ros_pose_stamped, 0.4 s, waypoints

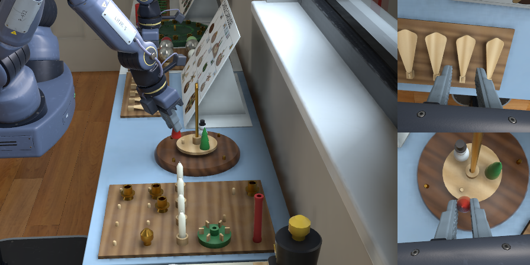R 452 -173 100, 34 25 -91, 59 -81 0, 16. L 394 185 124, 0 0 -100, 0 -100 0, 30. Base. Camera 443 -1518 743, 5 90 -44, 100 -6 -1
right_pose: {position: {x: 0.4517, y: -0.1726, z: 0.0999}, orientation: {x: -0.928, y: -0.304, z: -0.206, w: 0.068}}
right_gripper: {position: 0.0158}
left_pose: {position: {x: 0.3938, y: 0.1853, z: 0.1237}, orientation: {x: -1.000, y: 0.000, z: 0.001, w: 0.001}}
left_gripper: {position: 0.0300}
base: {forward: 0.0000, left: 0.0000, turn_left: 0.000}

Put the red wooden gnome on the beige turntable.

right_pose: {position: {x: 0.4683, y: -0.1568, z: 0.0891}, orientation: {x: -0.929, y: -0.300, z: -0.208, w: 0.068}}
right_gripper: {position: 0.0120}
left_pose: {position: {x: 0.3937, y: 0.1853, z: 0.1238}, orientation: {x: -1.000, y: 0.000, z: 0.001, w: 0.001}}
base: {forward: 0.0000, left: -0.0001, turn_left: 0.000}
